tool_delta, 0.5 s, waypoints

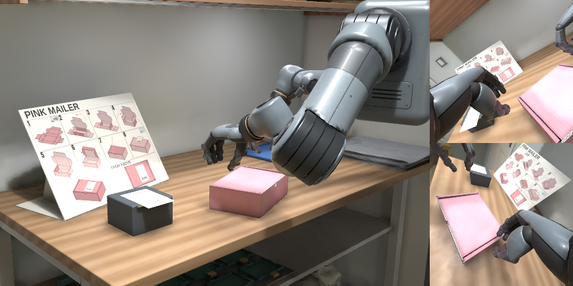R 154 362 1477, 12 98 -13, -99 11 -8, 26, tips 17 26 123, 25 68 125, 6 68 124, -15 69 121. L 29 341 1242, -18 93 33, 74 35 -58, 26, tips 16 -25 124, 25 -68 125, 6 -68 124, -15 -68 121. Base. Camera 1292, 0 23 97, 100 -1 0

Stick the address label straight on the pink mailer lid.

R501500500500500500499t500500500i500500500m500501500r500500500 L347485464497500512501t500500500i500500500m500500500r500500500 B500500500
